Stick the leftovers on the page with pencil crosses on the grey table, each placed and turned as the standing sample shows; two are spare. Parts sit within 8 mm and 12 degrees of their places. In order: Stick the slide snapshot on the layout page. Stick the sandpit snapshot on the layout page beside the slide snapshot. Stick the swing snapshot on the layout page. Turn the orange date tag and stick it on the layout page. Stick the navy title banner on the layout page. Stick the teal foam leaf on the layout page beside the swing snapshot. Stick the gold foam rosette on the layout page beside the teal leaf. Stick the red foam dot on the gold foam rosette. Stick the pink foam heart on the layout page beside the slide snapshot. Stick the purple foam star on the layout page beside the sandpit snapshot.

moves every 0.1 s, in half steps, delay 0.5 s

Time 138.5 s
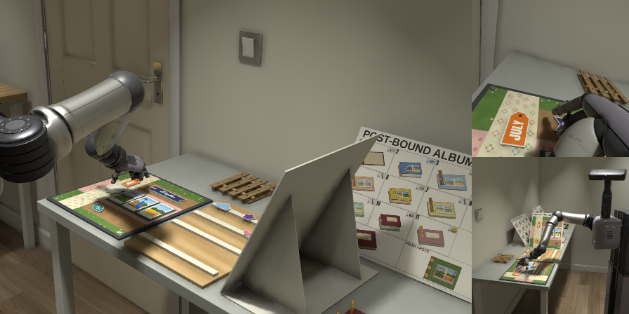C520 R430664643487590542592495538059t513490603i512587604m506536562r492534555e440580562

R516504503473516490500
hold
R502498498
hold
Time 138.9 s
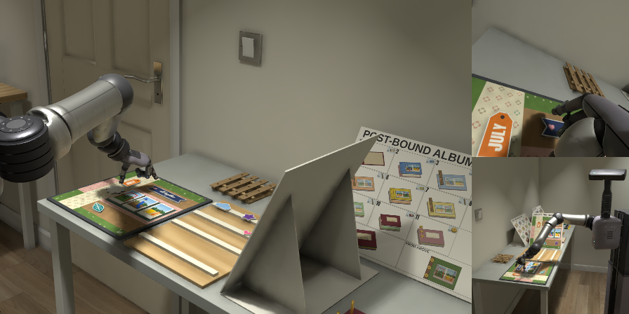C520 R436665643500598522597495525059t513490603i512587604m506536562r492534555e433585566

hold
R498498500500500500500
hold
hold
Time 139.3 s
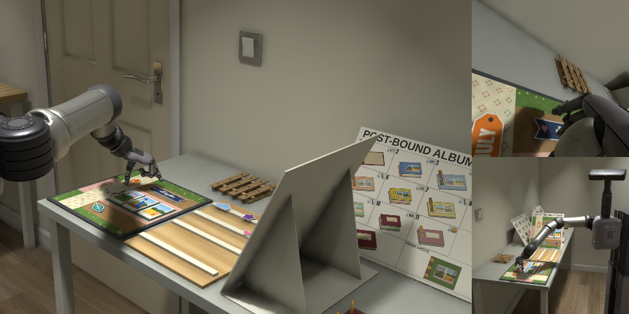C520 R438666644505599510598493519059t513490603i512587604m506536562r492534555e428590568

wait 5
Rt500498500i501504499m499501503
Rt500492497i502511495m499505515r499499509
Rt500485492i504516491m498531533r498513531
Rt499483488i504516490m498559530r496551540
Rt498486489i503513490m499569513r498569527
Rt500492492i502509493r499566503
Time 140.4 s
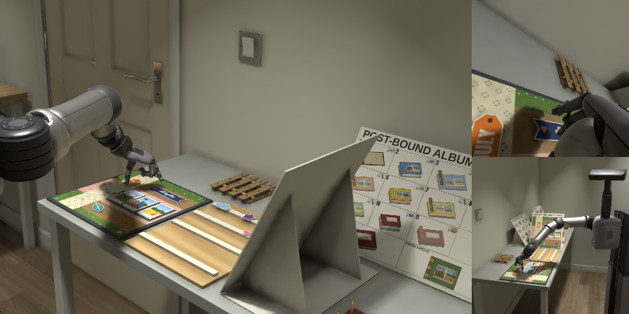C520 R438666644505599510598493519060t513490603i513588604m505536563r492534555e428590568

hold
hold
R496510497r501505497
R494520497
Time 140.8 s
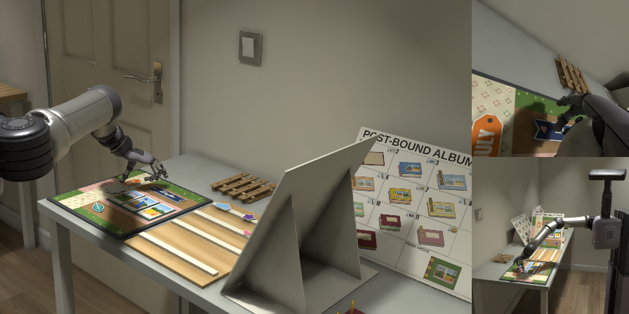C520 R438666644505599510598493519081t512472593i517605594m503587598r489573598e428590568

R494528497
R496526499
R498520500
R498514500
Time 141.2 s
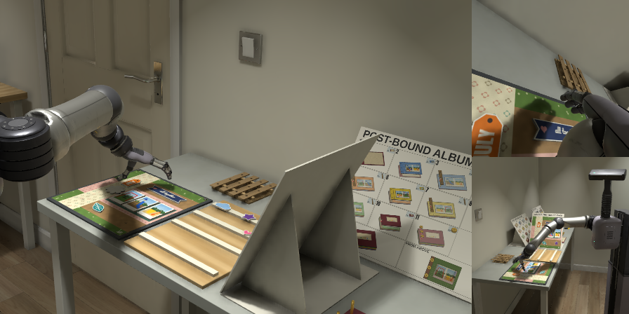C520 R438666644505599510598493519081t513469589i518610590m503610591r489610588e427590568

R500508500
hold
R498502498
hold
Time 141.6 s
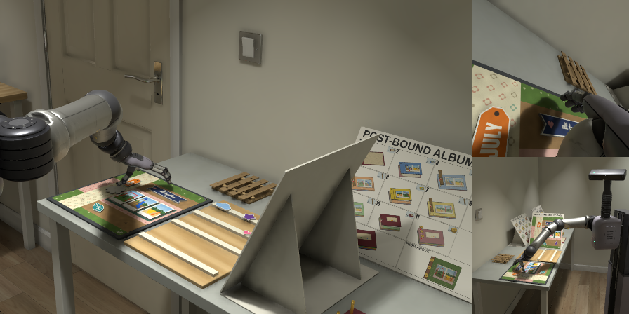C520 R438671644505599510598493519081t513469589i518610590m503610591r490611588e426594568

hold
hold
R498494498
R498488498
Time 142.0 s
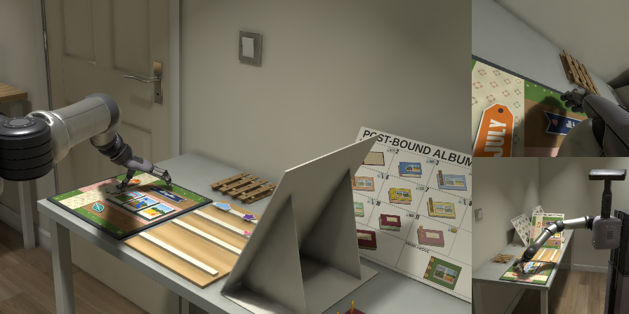C520 R438672644505599510598493519081t513469589i518610590m503610591r490611588e426595568

R498478498
R498470500
R500462500
R498460500
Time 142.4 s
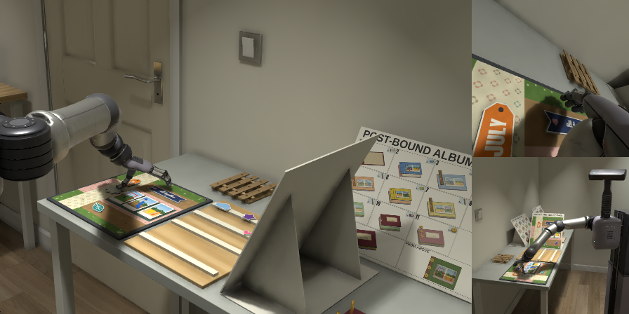C520 R438672644505599510598493519081t513469589i518610590m503610591r490611588e426595568

R500458498
R498460498
R500466498
R498476498
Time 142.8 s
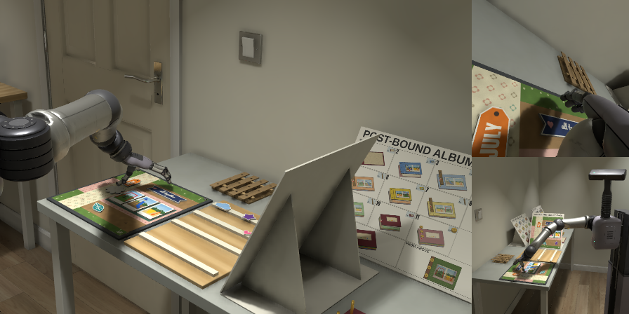C520 R438668644505599510598493519081t513469589i518610590m503610591r490611588e427592568

hold
R498492500
hold
hold
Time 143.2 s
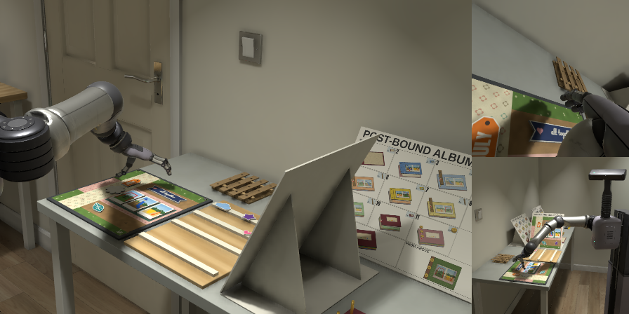C520 R438662643505599510598493519081t513469589i518610590m503610591r490611588e428587567

hold
R498512498
R498526498
R498540498
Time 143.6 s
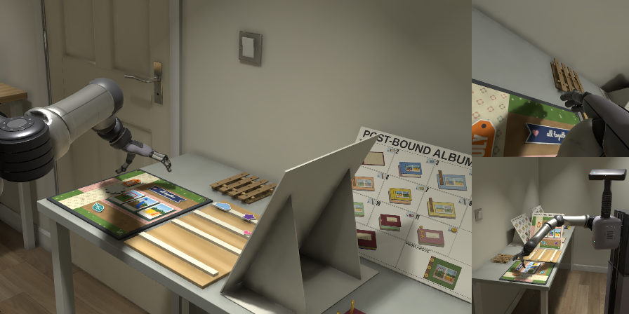C520 R438660644505599510598493519081t513469589i518610590m503610591r490611588e429586567

R498544500
R498544498
R500538498
R498530498
R498520500
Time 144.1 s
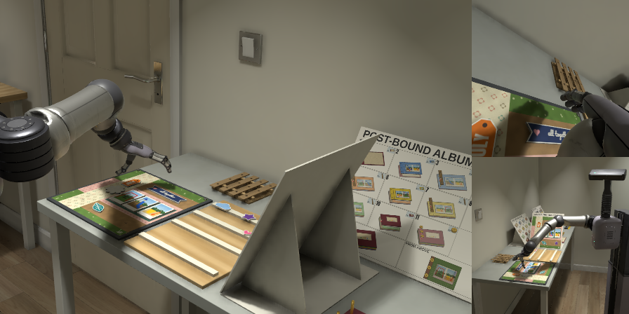C520 R438663643505599510598493519081t513469589i518610590m503610591r490611588e428588568

R498512500
R498508500
R498506498
hold
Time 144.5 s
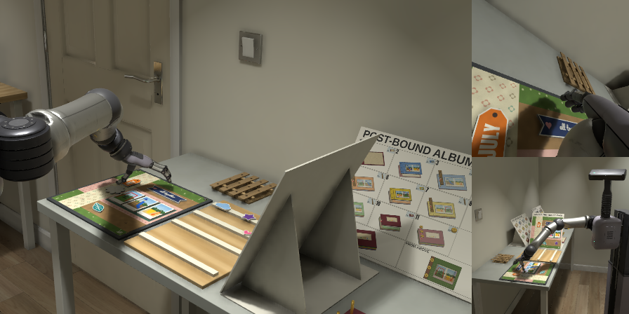C520 R438670643505599510598493519081t513469589i518610590m503610591r490611588e426594568

hold
hold
hold
R498500498
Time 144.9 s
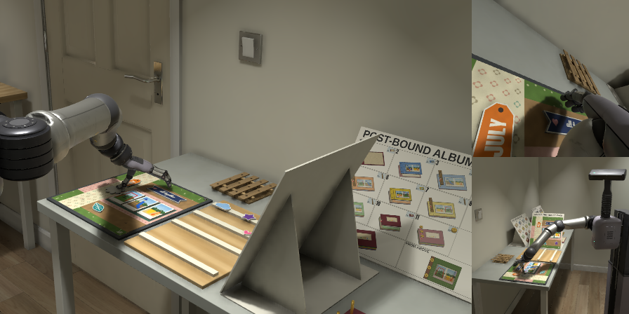C520 R438673644505599510598493519081t513469589i518610590m503610591r490611588e426595568

R498498498
R498496498
R498494500
R498492500t499500500
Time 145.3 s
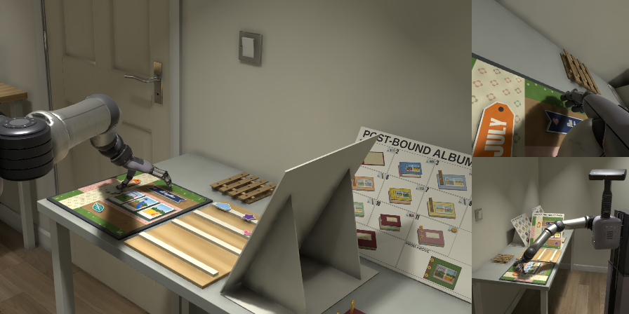C520 R438673644504599510598494519081t513469589i518610590m503610591r490611588e426595568

Rt499500500
R498492498t499500500
hold
R500492498
hold
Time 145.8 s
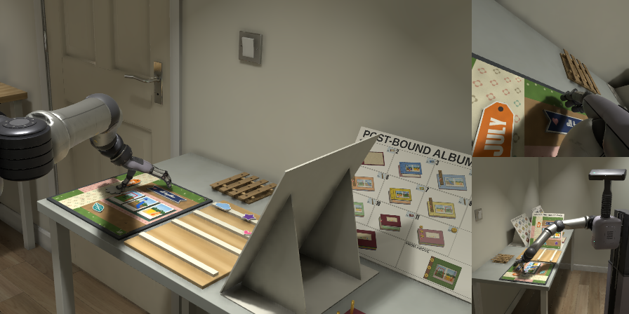C520 R438672644505599510598493519081t513469589i518610590m503610591r490611588e426595568

R498494500
R498496500
hold
Rt501500500
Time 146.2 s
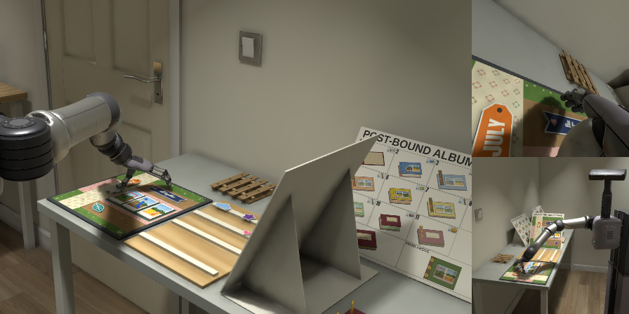C520 R438672643505599510598493519081t512469589i518610590m503610591r490611588e426594568

hold
hold
hold
R498494498
R498490498
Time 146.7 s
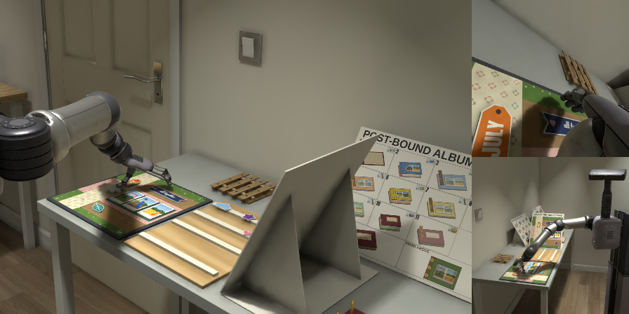C520 R438671643505599510598493519081t512469589i518610590m503610591r490611588e426594568

R498484498
R498480498
R494474497
R489468494t500503503i500493505m500496503r500495504
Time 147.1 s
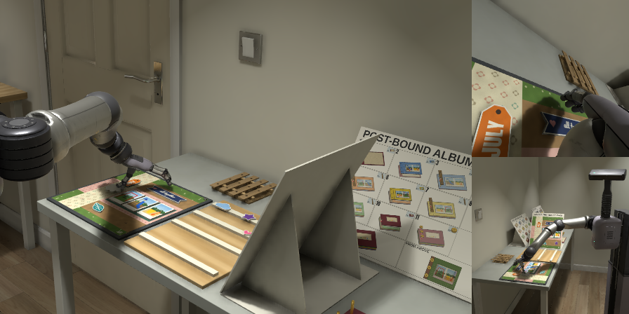C520 R438671643505599510598493519081t513469589i518610590m503610591r490611588e426594568

R476464486498496498500t500510508i500486510m500488509r500487509
R463464478497492495500t500512509i500486510r500487509
R450466472497488495500i500487508m500489508r500487508
R440470468497486495500t500506504m500488507r500489507
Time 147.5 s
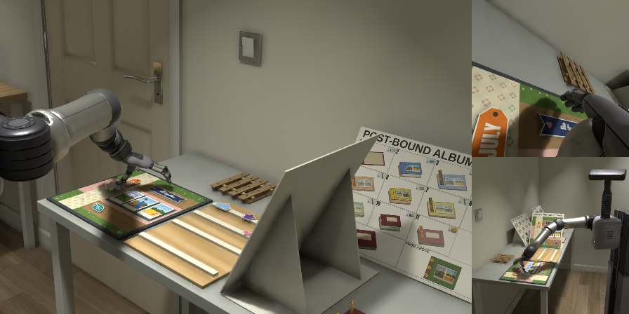C520 R438668643505599510598493519081t513469589i518610590m503610591r490611588e427591568

R435476465497484495500i500494503m500495503r500496503
R431480462495484493500t500504503i500496503m500495503r500496503
R431484462495484493500i500499501m500499500r500495501
R431486464495486493500t500498498i500498500
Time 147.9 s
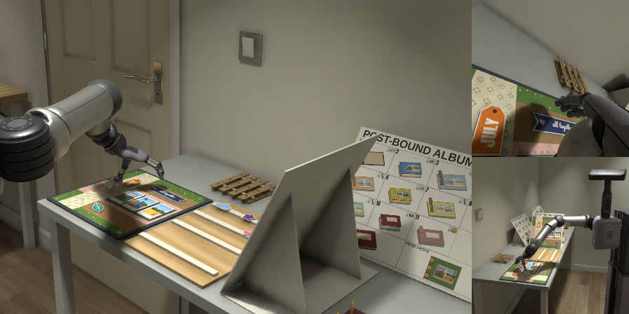C520 R433663641506599509597492523081t513479597i518596600m503599600r490598597e428585567

R436488467497486495500t500498498i500495501m500492501r500495501
R440492468497488495500t500505501i500492502m500492502r499491500
R450494472497490495500
R456496474497490495500
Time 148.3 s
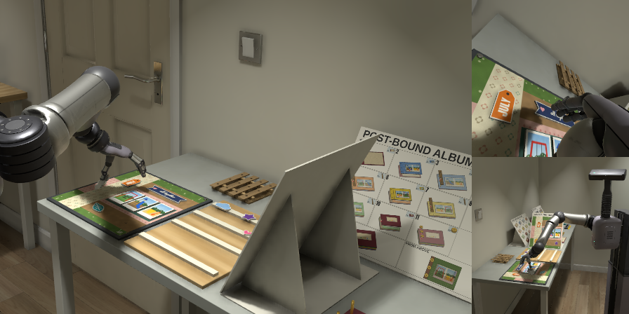C520 R422659635509599508594489532081t513484601i518591604m503592604r490591602e426578567

R463496480r500499500
R472496485498494498500t500497500i500511497m500506500r500510500
R481498491t500501502
R491498494
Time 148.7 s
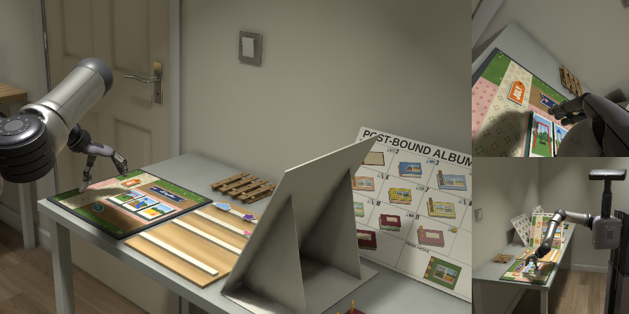C520 R412658629511599507591487539081t513487601i517579607m504584605r489582602e423575567

Rt500504501
Rt500503501
hold
Rt500501501
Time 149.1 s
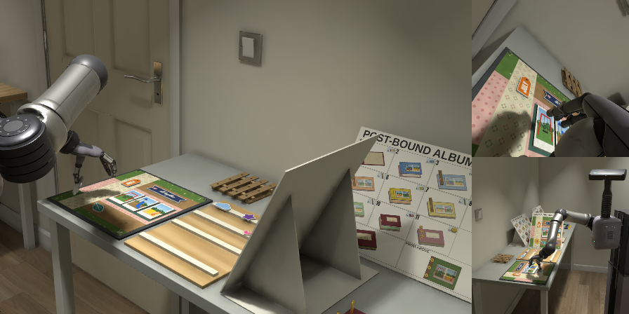C520 R407657627513599506589486543081t513487602i517585606m503588606r489588602e420573567

hold
hold
hold
hold
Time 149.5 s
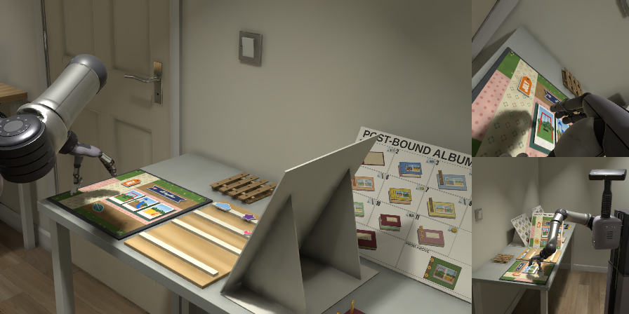C520 R407657627513599506589486543081t513491603i517589604m503590606r489590602e420573567

hold
Rt500498499m500499500
Ri499500500m500486499r500493501
Ri497500500m500461488r500472498
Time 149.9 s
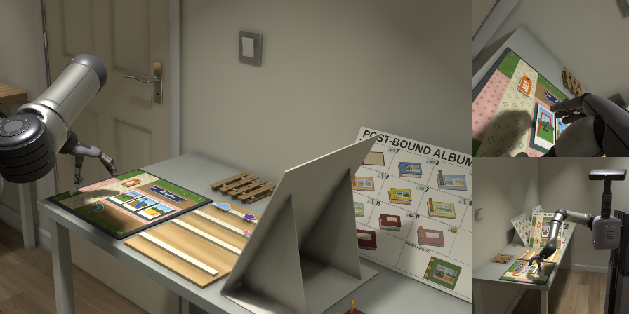C520 R407657627513599506589486543081t513492604i517589604m503590606r489590602e420573567

Ri496500500m501451467r502449479
Rt500499500m502463460r502452458
Ri498500500m502483468r505472459
Rm501496485r503494475
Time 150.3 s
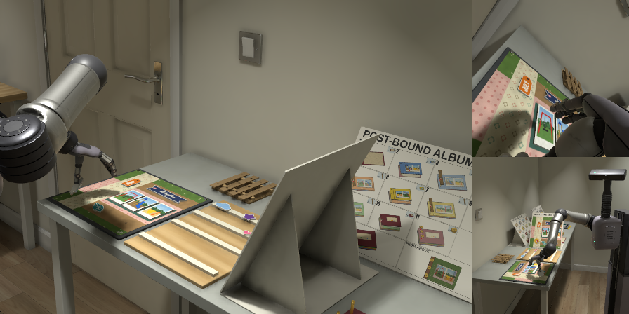C520 R407657627513599506589486543081t513491603i517589604m503587606r489589602e420573567

Rm500499495r500499489
hold
hold
R498500500500500498500i500492501
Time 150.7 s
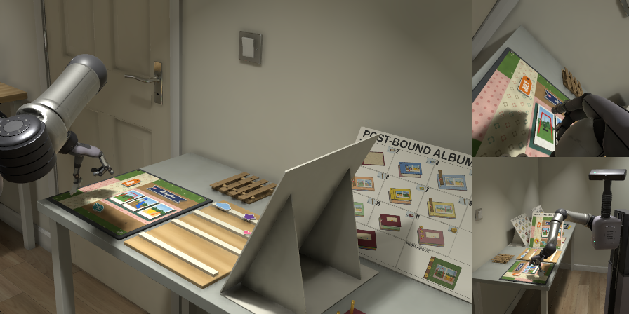C520 R407657627513599506589486543062t513489603i513589604m505538568r492534567e420573567

R498502500503500496500i500488496
R500504500503500494500i500489494
R500506498503500494500i500488486
R500506498503500494500i500490490
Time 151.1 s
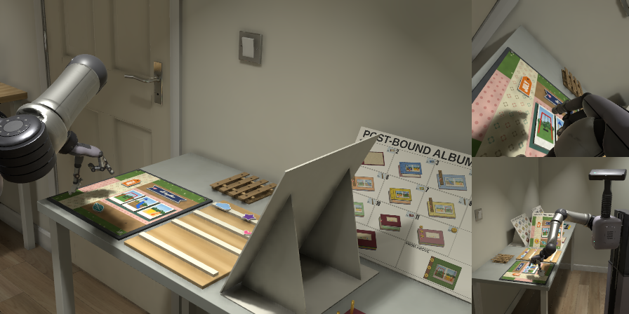C520 R407657627513599506589486543061t513489603i513589604m505537563r492533556e420573567

R500504498503500494500i501490493
R500504500503500492500t500506501i500501503r499500499
R500504500503500492500t500508502i500502504m500500498r499501498
R500504500503500492500t500513502i500498500r500500498
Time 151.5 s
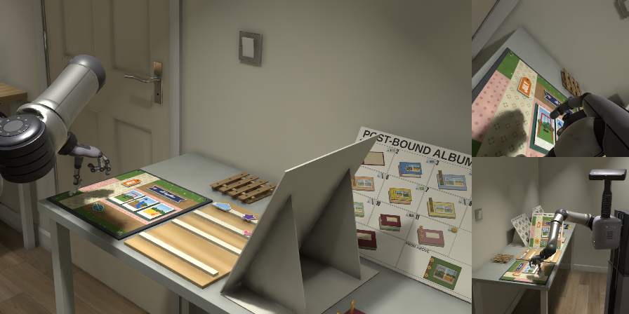C520 R407658627515599507589483543053t513489603i513574598m505537563r492533556e419574567

R500504500503500494500t500511501i501493495m500500498r500501498
R500504500503500494500t500508501r500500499
R500506498503500494500t500504500i500495498m500500499
R500506498503500492500t500504497
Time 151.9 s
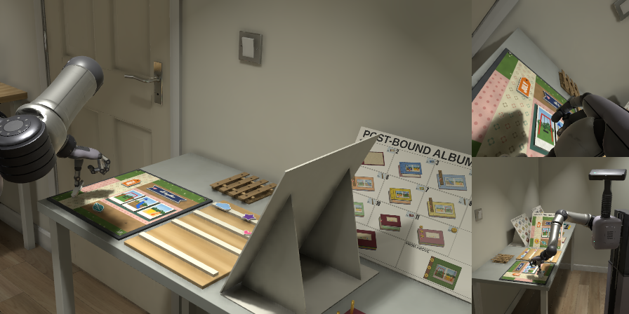C520 R407659627519598509588479542047t513494604i513569595m505537562r491534555e417575568

Ri500498500
R500502500t500503496i500498499
Rt500503496i501497499m500500499r500500499
Rt500503497i501496500
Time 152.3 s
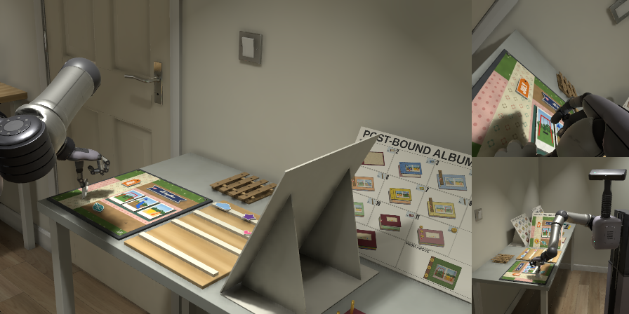C520 R407660627522597511587476542033t513504606i514562590m505537560r491534553e416576568

Rt500504497i501496499
Rt500504497i500496499m500500499
Rt500505497i500496499r500500499
Rt500504497i500496500
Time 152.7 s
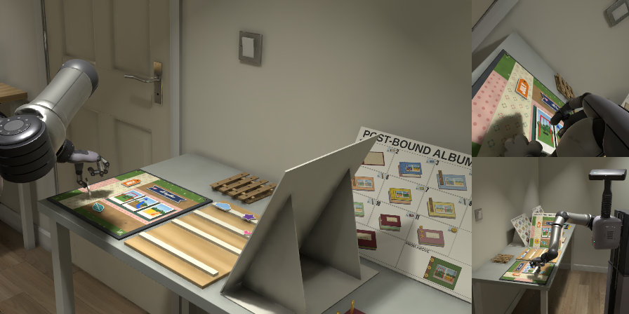C520 R408661627524596511587473542027t513509602i514559590m505537560r491534553e415577569

Rt500504497i500496499m500500499
Rt500504497i500496499r500501499
Rt500504496i501496498m500500499
Rt501501495i499509503m500500502r500500504
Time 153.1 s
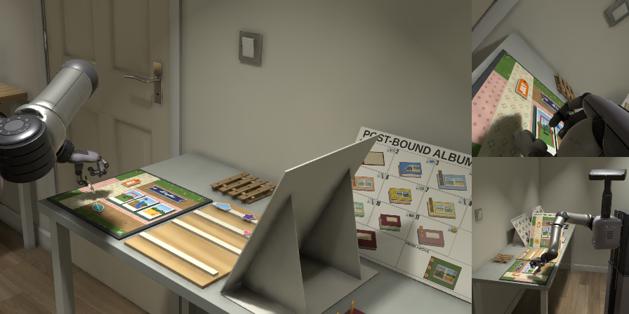C520 R408661627524596511587473542019t513514598i515554589m505537559r491534552e415577569

Rt500496497i498513503
Rt500494498i498513503r500499504
Rt500495498m500500503
Rt500497498m500500503
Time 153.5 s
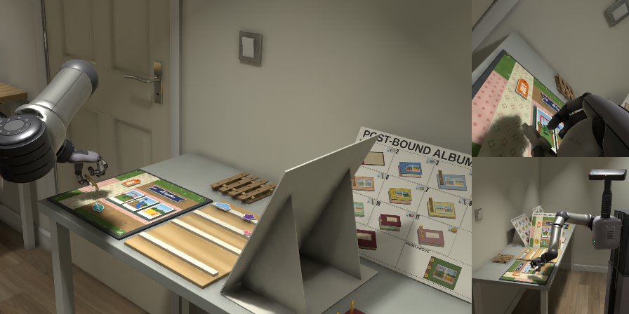C520 R408661627524596511587473542012t513519594i516550588m505537558r491535551e415577569

hold
Rt500499499
hold
R498500498500500498500t499497500i500496500
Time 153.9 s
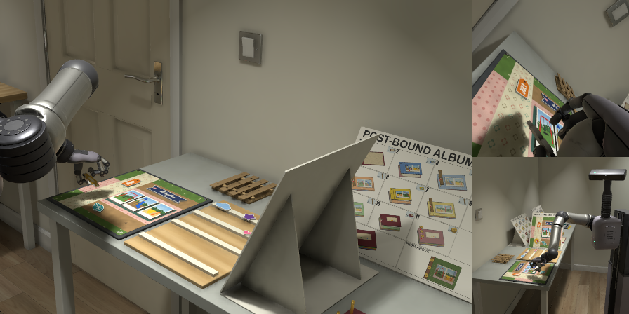C520 R408661627524596511587473542022t514515591i514563592m505537560r491534555e415577569

R496502497496500497500t499497501i500495500
R492506497490500498500
R490508496486500498500
R491510494484500497500t500506499i501495498m500500499r500500499
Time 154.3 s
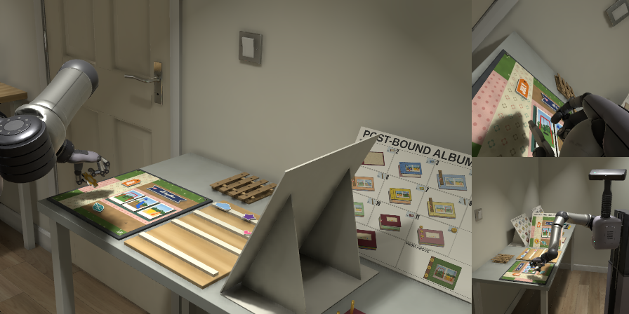C520 R408661627524596511587473542023t514514590i514563592m505537562r491534556e415577569

R491512494484500497500t501515497i502488494m500500497r500500498
R491512494482500497500t502523494i504482490r500500497
R491510494482500497500t502520494i503484491m500500497
R490510496484502497500t502514496i502487495m500500497r500500498
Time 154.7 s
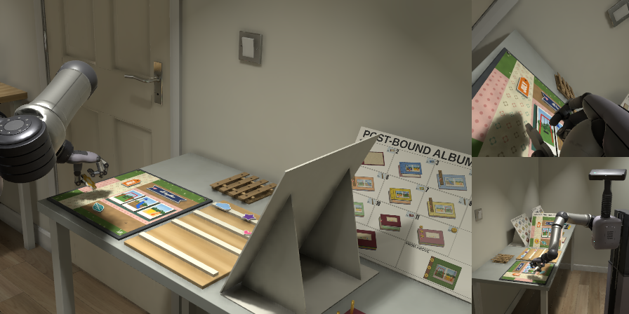C520 R407662627525596507587474543024t513511590i514559592m505537562r491534556e414578569

R491510494484502497500i501494501r500500498
R490510496484502497500t501504499i499496502m500500497r500500498e493526503
R491510494484500497500t501501499i499499502r500500498e495530505
R491512494484500499500t500496500i497503502m500500498r500500498e499532504
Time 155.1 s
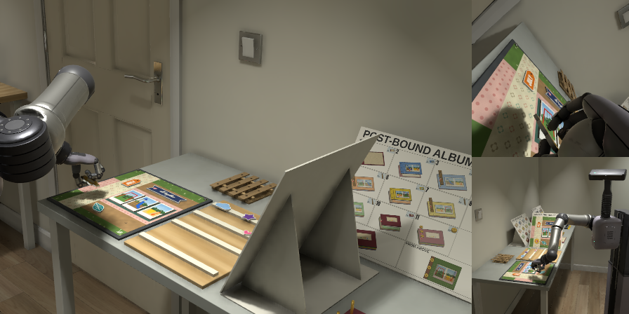C520 R406664626527596498586477545000t514529587i517544584m505536559r491534553e412581570

R493512495484500499500t500495501i499504502m500500498r500501498
R493510495484500497500i499505502m500501498
Rt500498502i498509502m500500505r500499505
R496502497494500499500t500497502i498509502r500500506
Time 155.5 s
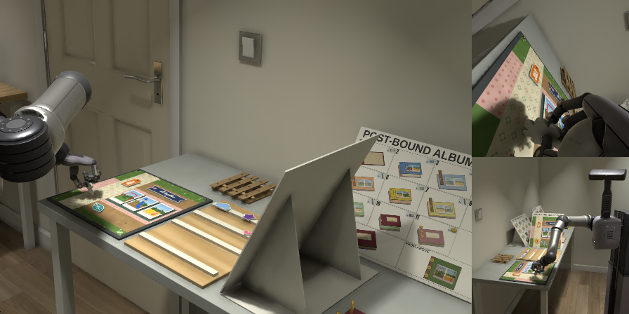C520 R404666625528595489586480546000t514530589i516543588m505537556r491534551e411585570

Rt500497501i499507501r500499505
Rt500497501r500500503
Rt501498500m500500503
hold
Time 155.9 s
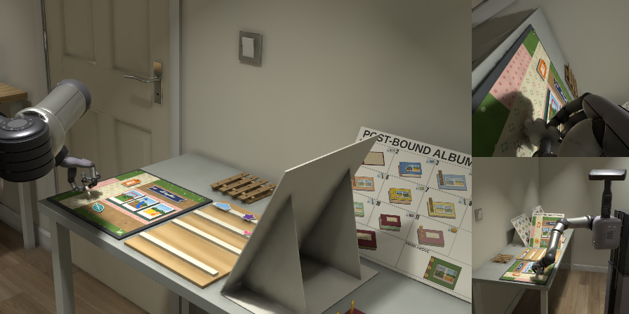C520 R403667624529594480586483548005t514525590i515549591m505537555r491534550e409589571

hold
hold
hold
R498498498505500495500
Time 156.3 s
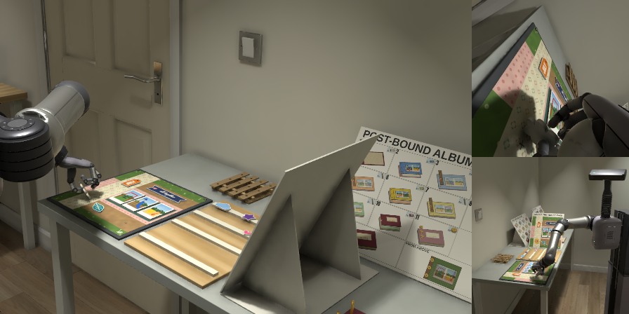C520 R403668624529593479586484548011t514522591i514555592m505537560r491533555e409589571

R498496498508502491500t499500500e500506498
R498496498510502487500
R498496498510502487500t499501500
R498496498510502487500
R496494497512500488500
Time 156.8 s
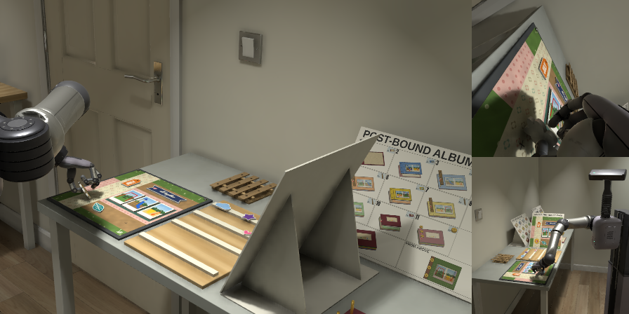C520 R403668624529593479586484548012t515522591i514556592m505536562r491533556e409589571

R496494497512500486500e490508500
R496494497512500486500
R498496498510502486500t500501500
R498496498510502487500
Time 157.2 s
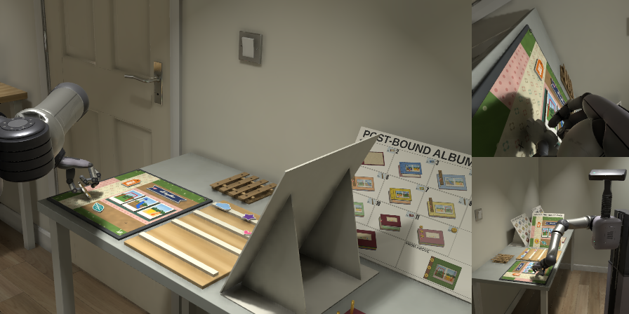C520 R403667624535592484585476546011t514522591i514556592m505536562r491533556e408590571

hold
R498498498
hold
Rt501500499
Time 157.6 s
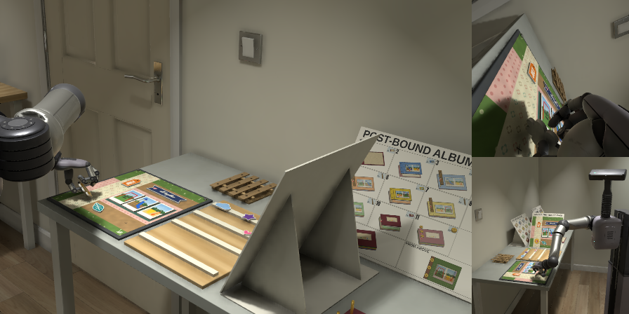C520 R403666624542590490583466544011t514523591i514556592m505536562r491533556e406592571

hold
hold
hold
hold
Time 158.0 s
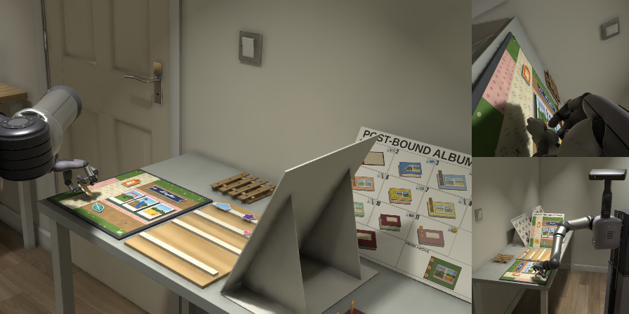C520 R403666624546589493582461542010t514523591i514556592m505536562r491533556e405592571

R502502500498492498500e506504503
R504506503497486495500t499500501
R504508503497486495500
R502508502t499499501
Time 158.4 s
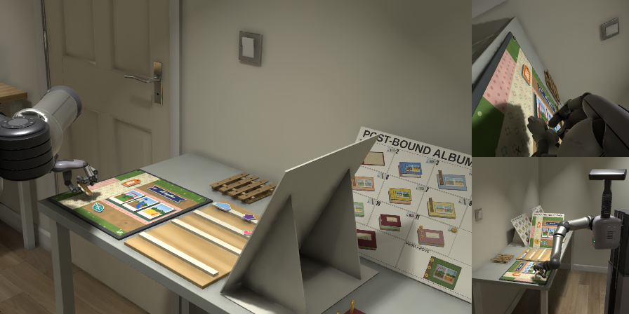C520 R403666624546588493582461542010t515523590i514556592m505536562r491533556e405592571

R500508500498498500500
R498508498497500504500e510512500
R498506498497500508500
R498506498494500511500
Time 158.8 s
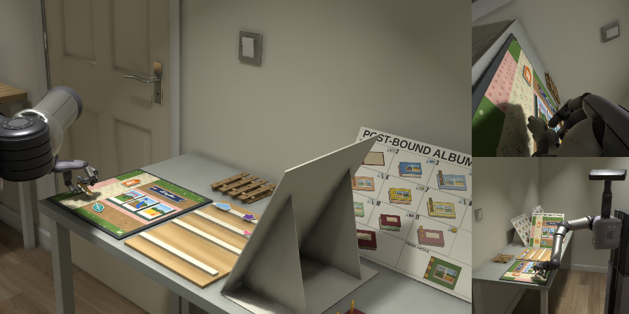C520 R403667624548588494579460546010t515523590i514556592m505536562r491533556e405593571

R498504498494500513500
R498504498494502513500
R498502498494502513500t500500499
R498504498494502513500
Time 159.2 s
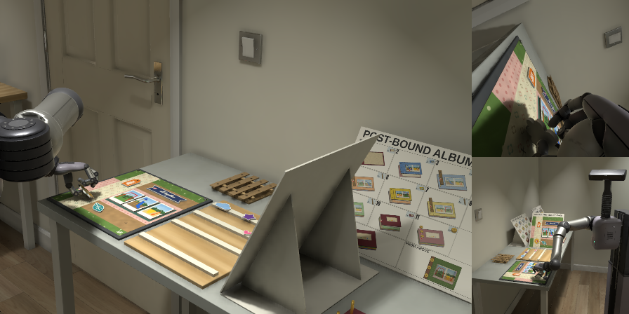C520 R403668624547588494578461548011t514523591i514556592m505536562r491533556e406594571

R496502497494500513500
R498504498494500513500
R498504500494500513500t501500500
R498504500494500513500
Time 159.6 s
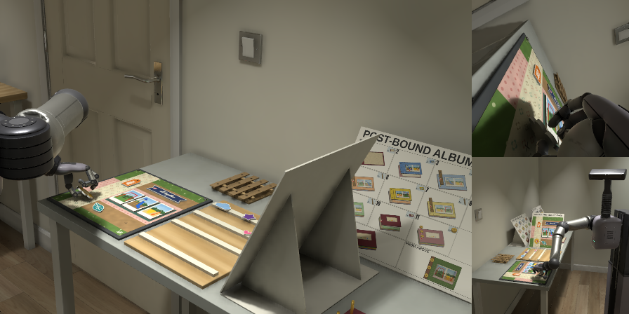C520 R403669624541591491581468549011t514523591i514556592m505536562r491533556e409594571

R498502500494500509500
R498500498
Rt500501501
hold
